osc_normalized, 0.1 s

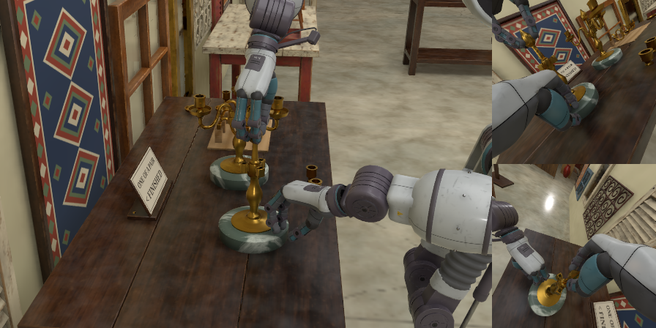R 505 219 257, 0 -1 -100, 31 95 -1, 19, tips 22 38 153, 31 78 154, 6 78 154. L 429 260 47, 35 -18 -92, -81 45 -39, 14, tips 21 -41 153, 30 -75 155, 6 -76 154. Camera 371 1400 741, 12 -90 -43, -99 -14 1

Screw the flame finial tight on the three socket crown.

[0.001, 0.004, 0.000, 0.014, -0.004, -0.220, 0.92, 0.000, 0.000, 0.000, 0.000, 0.000, 0.000, 0.000, 0.000, 0.000, 0.000, 0.000, 0.000, 0.000, 0.000, 0.000, 0.79, 0.000, 0.000, 0.000, 0.000, 0.000, 0.000, 0.000, 0.000, 0.000]
